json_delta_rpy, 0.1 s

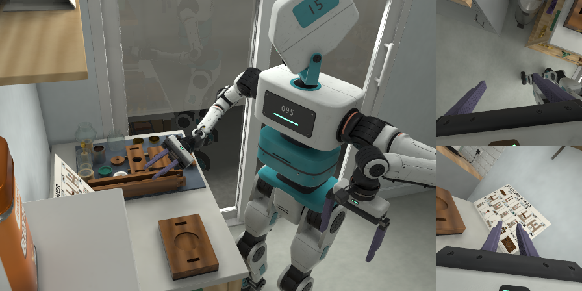R 465 -319 170, 98 17 -7, 17 -81 56, 38. L 329 369 267, 0 0 -100, 0 -100 0, 128. Base. Camera 1129 647 1042, -60 -58 -54, -72 69 5

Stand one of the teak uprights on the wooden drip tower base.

{"right": {"position": {"x": -6.3, "y": -4.1, "z": -2.1}, "rotation": {"roll": 3.1, "pitch": -0.5, "yaw": -2.9}}}
